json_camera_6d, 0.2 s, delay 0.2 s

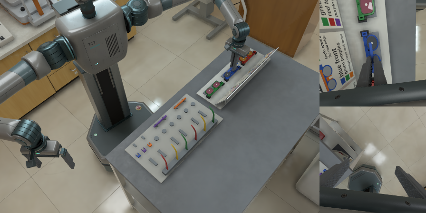R -419 233 1159, 7 57 82, -100 -1 9, 128. L 426 -236 1671, 6 58 81, -72 -54 44, 6. Base. Camera 1316, -7 -58 -81
{"right": {"position": [-0.419, 0.233, 1.159], "rotation": [-0.062, 0.818, -0.571, -0.996, -0.011, 0.093], "gripper": 0.128}, "left": {"position": [0.426, -0.236, 1.671], "rotation": [-0.694, 0.609, -0.385, -0.718, -0.542, 0.437], "gripper": 0.006}, "base": [0.000, 0.000, 0.000]}

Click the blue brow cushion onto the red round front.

{"right": {"position": [-0.419, 0.233, 1.159], "rotation": [-0.062, 0.819, -0.571, -0.996, -0.010, 0.094], "gripper": 0.128}, "left": {"position": [0.519, -0.302, 1.714], "rotation": [-0.693, 0.614, -0.377, -0.718, -0.540, 0.440], "gripper": 0.000}, "base": [0.000, 0.000, 0.000]}
